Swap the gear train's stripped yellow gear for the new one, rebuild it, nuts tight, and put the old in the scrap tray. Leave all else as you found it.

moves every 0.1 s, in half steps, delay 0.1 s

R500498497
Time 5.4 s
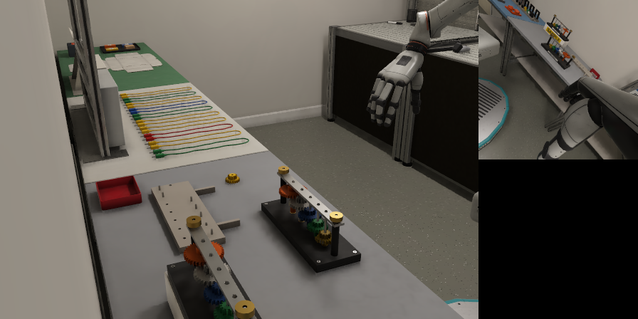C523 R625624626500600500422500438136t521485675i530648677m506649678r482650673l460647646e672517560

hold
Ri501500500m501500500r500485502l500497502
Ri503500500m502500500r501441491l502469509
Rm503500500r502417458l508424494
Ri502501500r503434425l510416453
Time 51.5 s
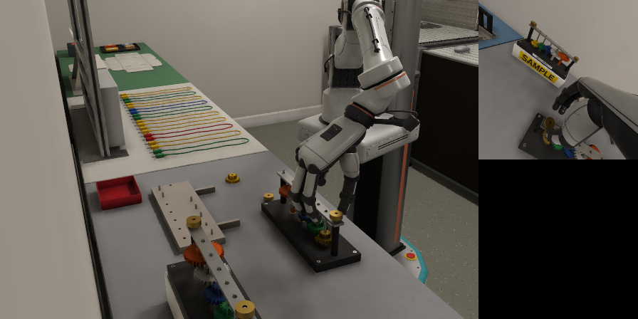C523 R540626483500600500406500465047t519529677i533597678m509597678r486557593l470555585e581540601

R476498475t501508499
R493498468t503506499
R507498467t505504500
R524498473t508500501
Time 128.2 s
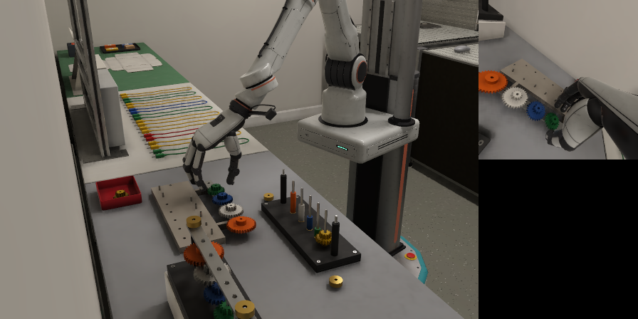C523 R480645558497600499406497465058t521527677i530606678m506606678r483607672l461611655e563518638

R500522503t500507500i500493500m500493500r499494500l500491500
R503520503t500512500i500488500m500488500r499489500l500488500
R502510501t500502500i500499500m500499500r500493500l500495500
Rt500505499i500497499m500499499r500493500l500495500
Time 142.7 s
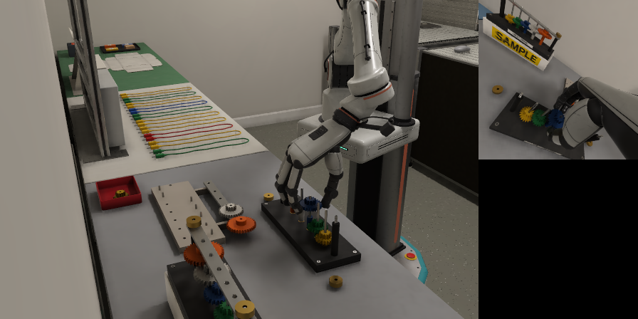C523 R538637507498600501403498477049t521532676i530601678m506602678r482597673l461600655e582529612

R500518503t500502500i500499500m500499500
R500516503t500499500i500501500m500501500r500501500l500501500
Rt500499500i500501500m500502500r500502500l500502500
Rt500498500i500502500m500502500r500503500l500503500
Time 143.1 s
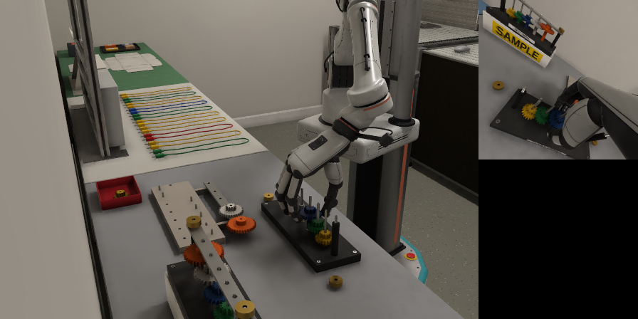C523 R538641507498600501403498477050t521531676i530602678m506602678r482597673l461600655e582530611

R500496503t500498500i500503500m500503500r500503500l500503500
Rt500495500i500506500m500505500r500507500l500507500
Rr500509500l500510500
hold
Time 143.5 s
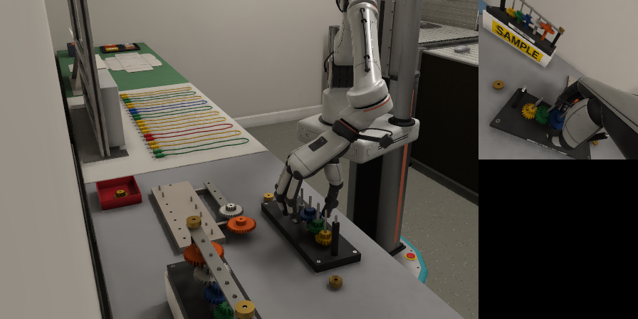C523 R538642507497600500403498477057t521528676i530606678m506607678r482602673l461605655e582530611

R500492503
R500478503
R500458503
R500438503
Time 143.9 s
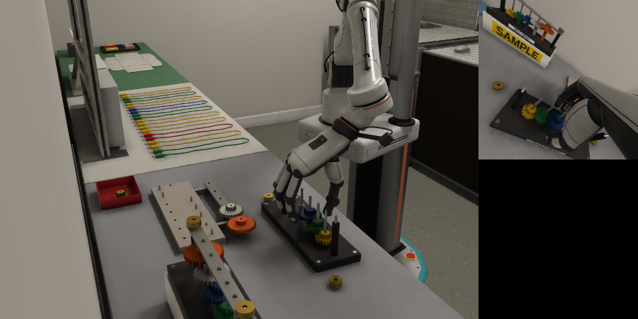C523 R538639507497600500403498477063t521525676i530608678m505609678r482609673l461612655e582528613

R497426503
R492420506
R476430514t500498500i500502500m500501500r500502500l500501500
R446456528500496500500
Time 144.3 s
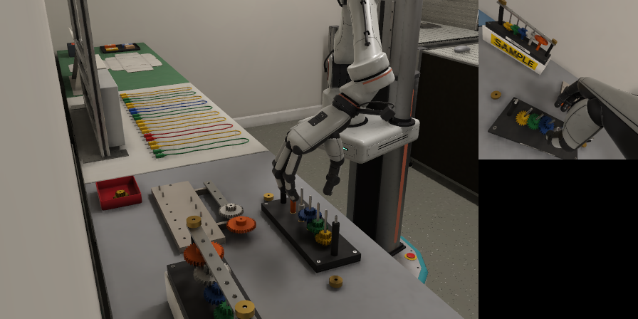C523 R536623508497600500403497477063t521525676i530609678m506609678r482609673l461612655e582524619

R420482541500494500500t500497500i500502500m500502500r500503500l500502500
R411498546500492500500m500502500
R413510543497492500500t500498500i500502500m500502500r500502500l500502500
R417526541497494500500m500502500
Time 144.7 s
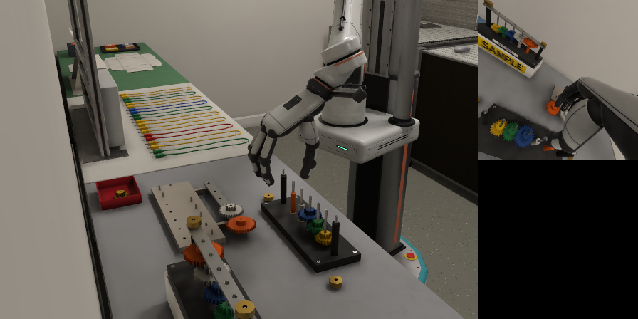C523 R522619515497600500404498473068t521522676i530611678m505611678r482612673l461614655e578521624

R420544541499496502500t500498500i499502500m500502500r500502500l500502500
R426552540499496502500
R429556540499496502500t500497500i500502500m500502500r500502500l500502500
R432554535499494502500
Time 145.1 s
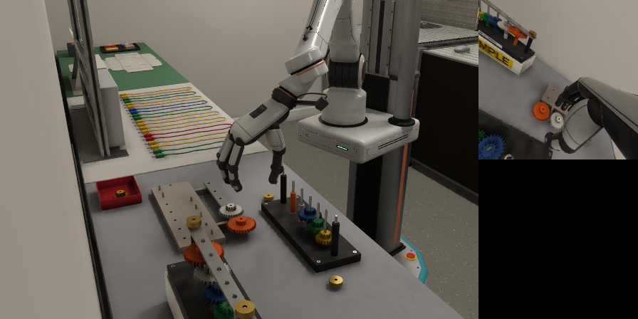C523 R502629524498600499405498468072t521520676i529613678m505613678r482614673l460617655e569521626

R443550528
R462542521499498502500
R483530512
R496514505
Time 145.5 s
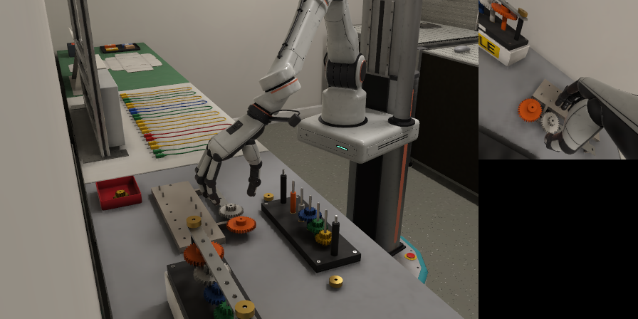C523 R491639529498600499406498465075t521518676i530614678m505615678r482615673l460618655e565523625

hold
hold
R502508501
R502520501t501501500m500499500r500499500
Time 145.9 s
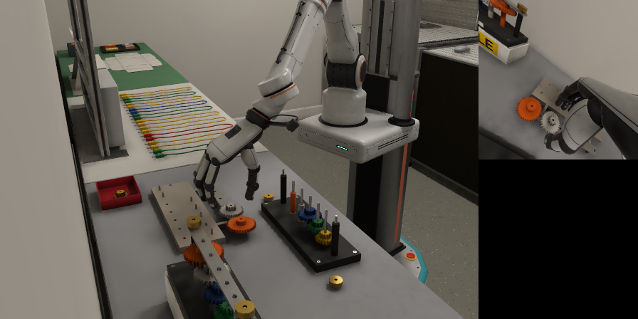C523 R491641529497600499406497465075t521518676i530614678m505615678r482615673l460618655e564524624

R500526503
R500524503t500504500i500497500m500497500r500497500l501498500
R502520504t500509500i500492500m500492500r500492500l501492500
R500518503t500512500i500488500m500488500r500488500l500488500
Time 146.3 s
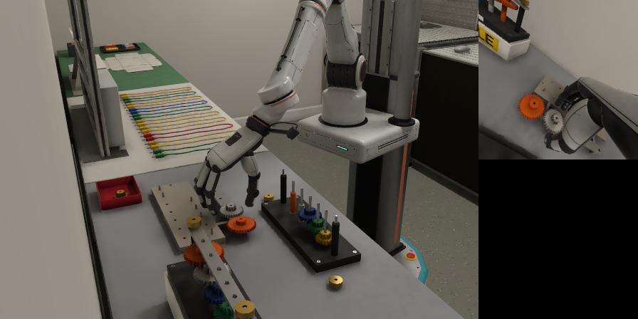C523 R491647529497600499406497465073t521520676i530613678m505613678r482614673l461617655e563526622

R500508503t500502500i500499500m500499500r500494500l500494500
Rt500504500i500499500m500501500r500497500l500497500
Rt501508499i500497499m500501499
Rm500498499
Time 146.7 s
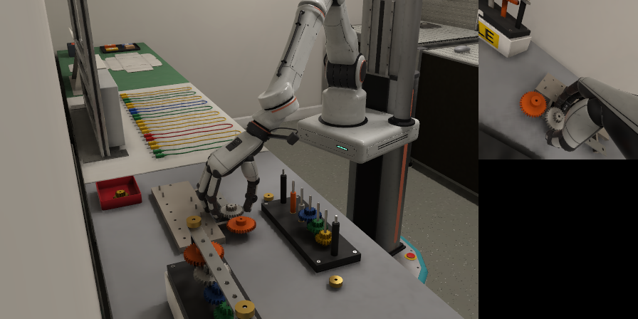C523 R491649529497600499406497465059t521527677i530608678m505607678r482604673l461607655e563526621

Rt500507499i500494499m500496499r500497500l500497500
Rt500507499
hold
Ri499494500
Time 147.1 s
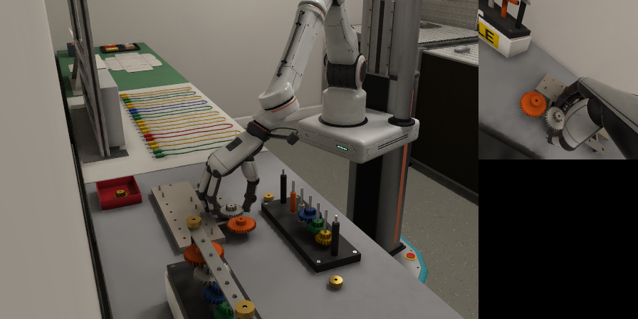C523 R491649529497600499406497465057t521528676i530607678m505606677r482601673l461604655e563526621

R500494503
R500480503
R502464501
R508448499
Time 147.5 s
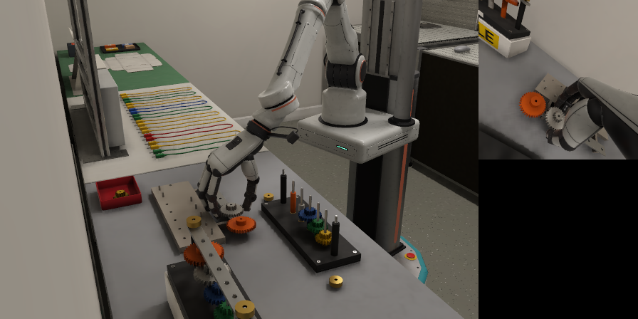C523 R491647529497600499406497465057t521528676i530607678m505605677r482601673l461604655e564525623

R518440497
R538434492
R559432489
R571432486
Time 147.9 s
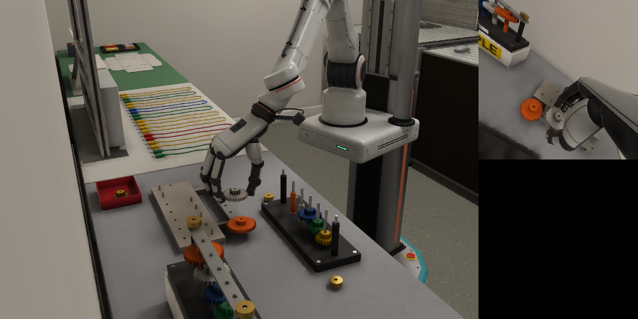C523 R497633527497600498406497465057t521528676i530607678m505605677r482601673l461604655e569520628

R578434481
R585444479
R592458480
R595478479
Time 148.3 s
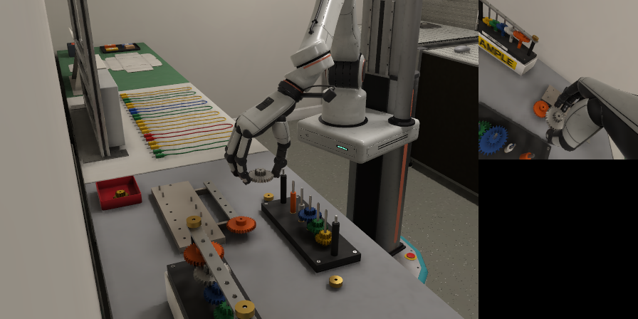C523 R512621523497600498406496465057t521528676i530607678m505605677r482601673l461604655e575518631

R591494477
R571514483501500498500
R547526490
R524534496
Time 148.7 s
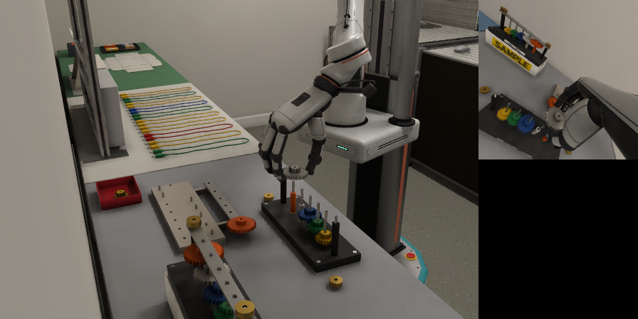C523 R532621518496600499406496465057t521528676i530607678m505605677r482601673l461604655e582518629

R510534500
R500520503
hold
hold
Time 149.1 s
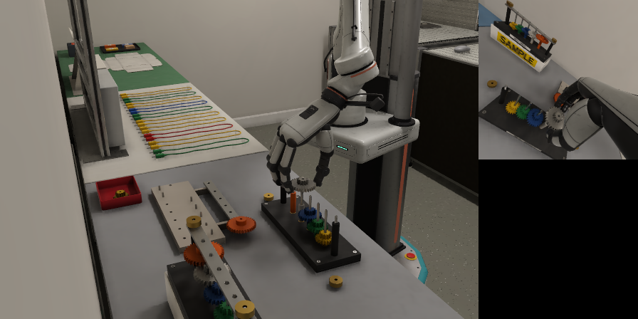C523 R534627518497600499406497465057t521528676i530607678m505605677r482601673l461604655e581519628

R500498503
R500498503500502500500m501499500
R499500504497508500500
R499500504496514499500
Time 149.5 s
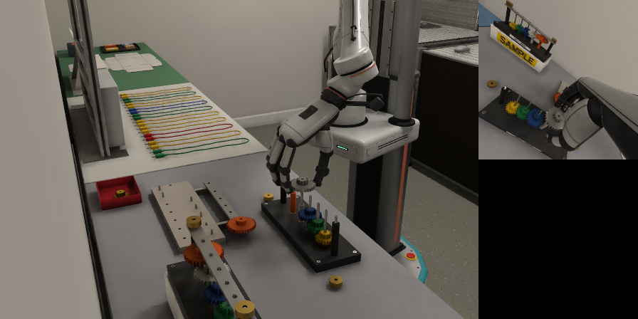C523 R534627518497600499406497467057t521528676i530607678m506606678r482601673l461604655e582519627

R501502506497510497500
R500504503498504499500
R499506504
R500506503
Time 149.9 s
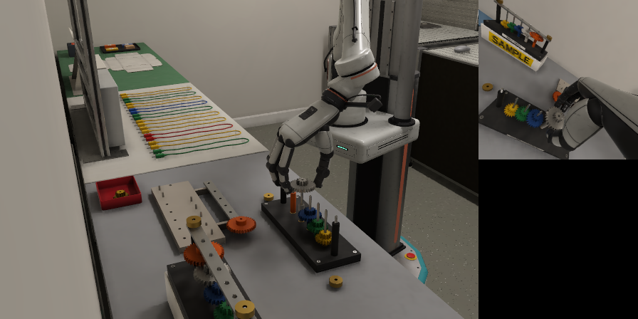C523 R534627518498600497404497472057t521528676i530607678m506606678r482601673l461604655e581519627

hold
R500500503
hold
hold
R499514502
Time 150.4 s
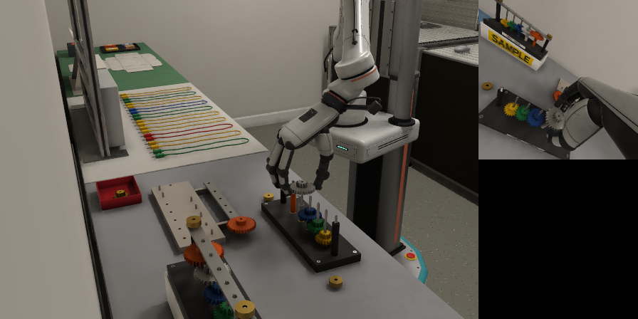C523 R534629518498600497404497472057t521528676i530607678m506606678r482601673l461604655e581519626

R499530502
R500536503
R500530503t500506499i500496499m500499500
R500524503t500502500i500498500
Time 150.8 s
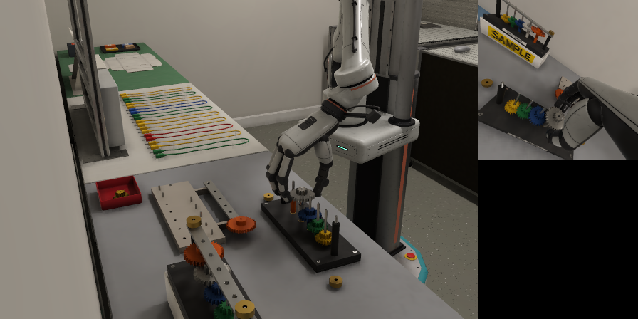C523 R534634518498600497404497472057t521528676i530607678m506606678r482601673l461604655e581521624

R500520503t500499500i500501500m500501500r500501500l500501500
R500508503t500499500i500501500r500502500l500502500
Rt500498500i500502500m500502500r500503500l500503500
R500498503t500498500i500502500m500503500r500503500l500503500
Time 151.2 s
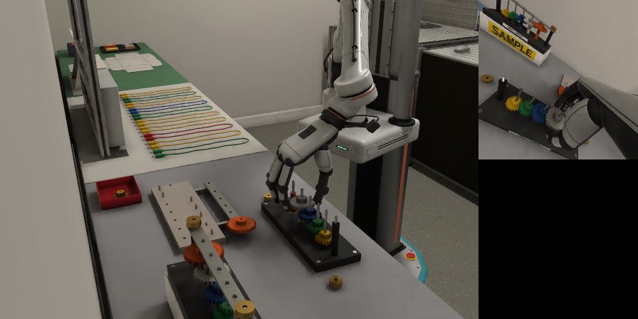C523 R534639518498600497404497472060t521526677i530609678m506607678r482602673l461605655e581522622

Rt500494500i500505500m500506500r500507500l500507500
Ri500504500m500504500r500509500l500509500
Ri500502500l500507500
hold
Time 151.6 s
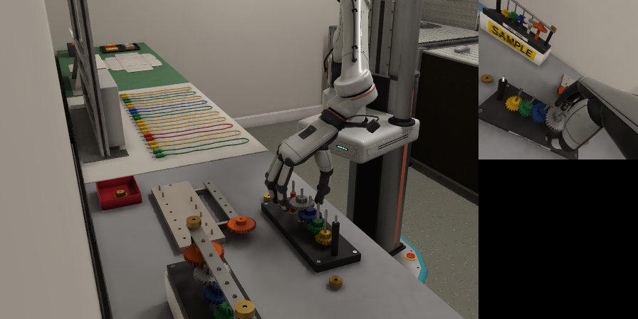C523 R534639518498600497404497472071t521521677i530613678m506612678r482611673l461614655e581522622

R499488502
R499470502
R500446503
R500426503
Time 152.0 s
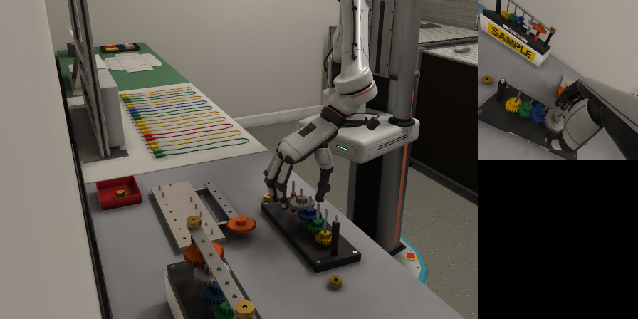C523 R534636518498600497404497472071t521520677i530613678m506612678r482613673l461616655e581521623

R486424499t501499500i500501500m500502500r500502500l500502500
R458436494503498500500
R428462490503496500500t500497500i500503500m500503500r500503500l500503500
R409494488502494501500
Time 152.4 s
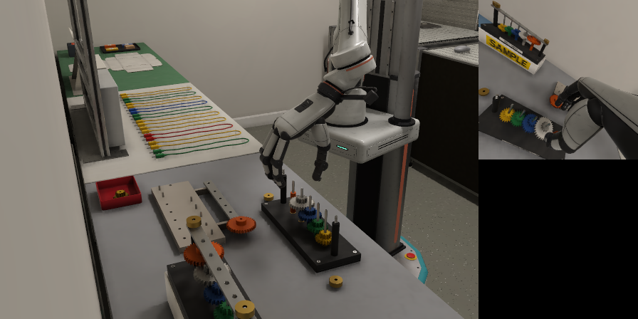C523 R528620517498600498404497471073t521520677i530614678m506614678r482614673l461618655e579519627

R405526487500494500500t500497500i500503500m500503500r500503500l500503500
R412554487499494502500
R422566491t500497500i500502500m500503500r500503500l500502500
R430570491499496502500
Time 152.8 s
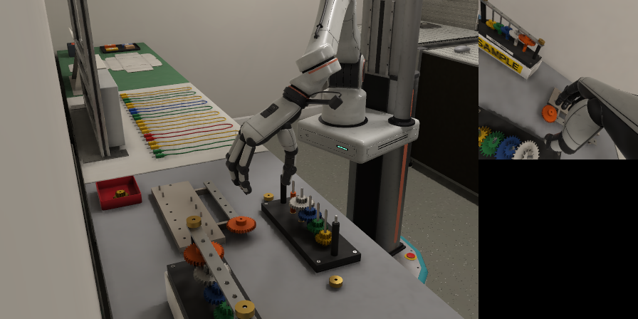C523 R508628514498600499406498467080t521516677i530617678m506617678r482618673l461621655e570525620

R445560491m500501500
R468550497497498503500
R487532500
R496512502
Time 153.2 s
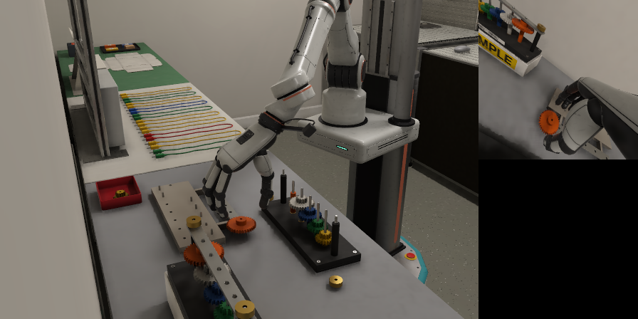C523 R497641512498600499406498465083t521515677i530618678m506619678r482619673l461622655e565531614

hold
hold
hold
R502510501
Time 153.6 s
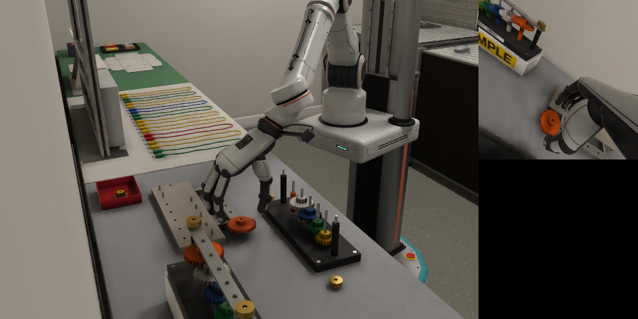C523 R497641512497600499406497465083t521515677i530618678m506619678r482619673l461622655e565531614

R502520504t500501500m500499500r500499500l500499500
R502526504
R500524503t500503500i500498500m500497500r500497500l500498500
R500522503t500508500i500492500m500492500r500492500l500493500
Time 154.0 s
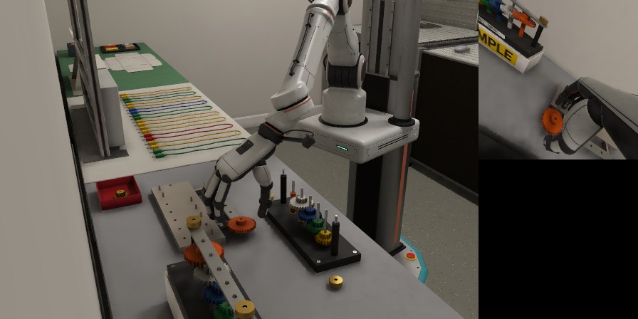C523 R497646512497600499406497465081t521515677i530618678m506618678r482618673l461621655e564532613

R500518503t500512500i500488500m500488500r500488500l500489500
R500508503t500501500i500499500m500499500r500495500l500495500
Rt500504500i500499500m500501500r500497500l500497500
Rt501508499i499497499m500501499
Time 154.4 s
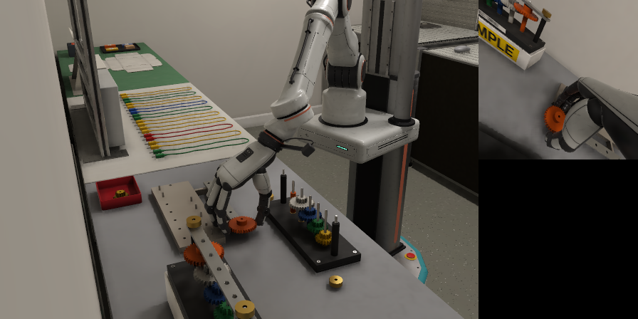C523 R497650512497600499406497465069t521521677i530612678m506611678r482609673l461612655e564533612

Rt501509499i499495499m500497499r500498500l500497500
Rt501508499i500494499m500496500r500497500l500497500
Rt500507499
hold
